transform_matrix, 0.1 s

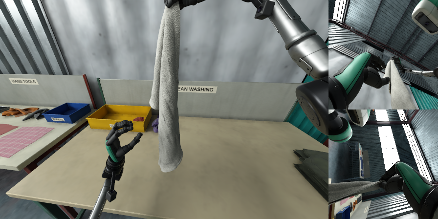R 463 24 1492, 12 87 -48, -79 38 48, 0, tips 14 39 125, 19 51 126, 4 50 126, -13 47 122, -28 49 109. L 397 138 1155, 31 -78 54, 20 -50 -84, 30, tips 15 -24 124, 21 -69 125, 4 -69 125, -13 -70 122, -28 -72 109. Base. Head 6 24. Camera 122 9 1390, 88 9 -47, 10 -100 -1
right matrix: -0.598 -0.792 0.123 0.463 -0.322 0.378 0.868 0.024 -0.734 0.479 -0.481 1.492; gripper: 0.000; thumb: 0.014 0.039 0.125; index: 0.019 0.051 0.126; middle: 0.004 0.050 0.126; ring: -0.013 0.047 0.122; little: -0.028 0.049 0.109
left matrix: -0.930 0.204 0.306 0.397 -0.367 -0.505 -0.781 0.138 -0.005 -0.839 0.544 1.155; gripper: 0.030; thumb: 0.015 -0.024 0.124; index: 0.021 -0.069 0.125; middle: 0.004 -0.069 0.125; ring: -0.013 -0.070 0.122; little: -0.028 -0.072 0.109
base: 0.000 0.000 0.000
head: 0.098 0.421

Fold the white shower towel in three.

right matrix: -0.597 -0.793 0.123 0.462 -0.322 0.377 0.868 0.028 -0.735 0.479 -0.481 1.492; thumb: 0.018 0.063 0.115; index: 0.019 0.037 0.120; middle: 0.005 0.043 0.123; ring: -0.013 0.048 0.122
left matrix: -0.966 0.146 0.215 0.403 -0.260 -0.539 -0.801 0.153 -0.001 -0.829 0.559 1.154; index: 0.021 -0.069 0.126; middle: 0.004 -0.069 0.126
